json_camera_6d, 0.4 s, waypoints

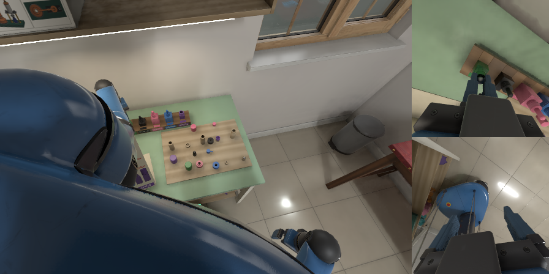R 304 398 647, 0 51 86, 82 49 -29, 94. L -449 -103 969, 1 51 86, 85 -46 27, 15. Base. Head 30 59. Camera 891, 0 -51 -86
{"right": {"position": [0.304, 0.398, 0.647], "rotation": [0.573, -0.705, 0.419, 0.820, 0.491, -0.295], "gripper": 0.094}, "left": {"position": [-0.449, -0.103, 0.969], "rotation": [-0.529, -0.726, 0.439, 0.849, -0.456, 0.268], "gripper": 0.015}, "base": [0.000, 0.000, 0.000], "head": [0.525, 1.036]}

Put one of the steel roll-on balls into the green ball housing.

{"right": {"position": [0.304, 0.398, 0.647], "rotation": [0.573, -0.705, 0.419, 0.820, 0.491, -0.295], "gripper": 0.094}, "left": {"position": [-0.449, -0.103, 0.969], "rotation": [-0.529, -0.727, 0.437, 0.849, -0.456, 0.267], "gripper": 0.026}, "base": [0.000, 0.000, 0.000], "head": [0.524, 1.036]}
